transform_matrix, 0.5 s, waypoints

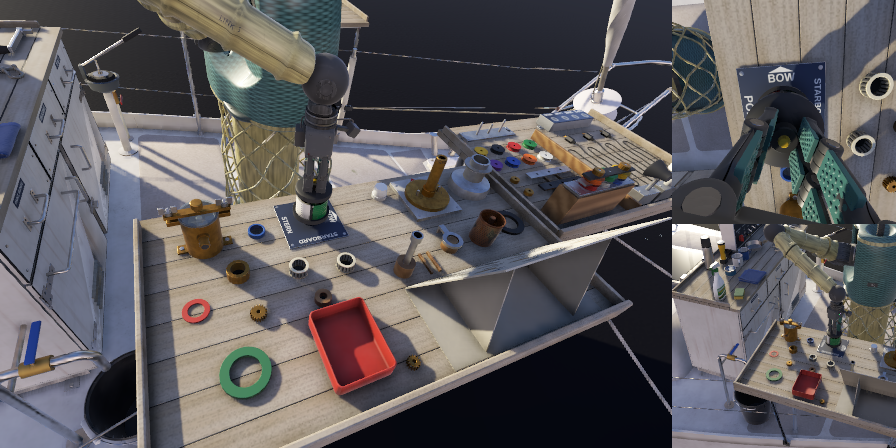R 592 -162 135, 0 0 -100, 89 -46 0, 25. Base. Camera 1131 -471 629, -57 41 -71, 48 87 12
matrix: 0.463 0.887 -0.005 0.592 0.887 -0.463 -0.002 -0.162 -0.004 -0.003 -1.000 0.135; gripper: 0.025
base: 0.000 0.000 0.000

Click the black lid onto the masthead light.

matrix: 0.463 0.886 -0.004 0.591 0.886 -0.463 -0.002 -0.163 -0.004 -0.003 -1.000 0.126; gripper: 0.000
